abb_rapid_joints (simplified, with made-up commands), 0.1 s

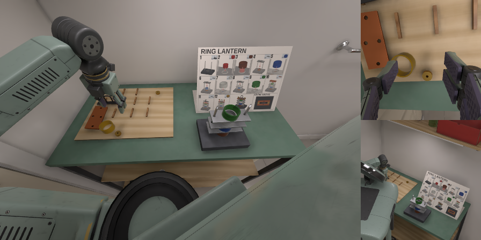R joints -67 105 66 118 77 101 -22, 651 50 140, 20 9 -98, -52 -83 -18, 64. Torso joints 619. Base. Head -27 52. Camera 223 -34 482, 55 -28 -79, -45 -89 0
MoveAbsJ [-66.9,104.8,65.8,118.5,77.4,101.2,-22.2], v10, fine, tool0;
g_MoveTo 63.7;
Set_torso [618.9];
Set_base [0.0,0.0,0.0];
Set_head [-27.0,51.9];

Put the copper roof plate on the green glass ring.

MoveAbsJ [-66.1,105.2,70.8,111.4,81.9,101.6,-18.8], v300, fine, tool0;
Set_base [-0.2,-0.1,0.0];
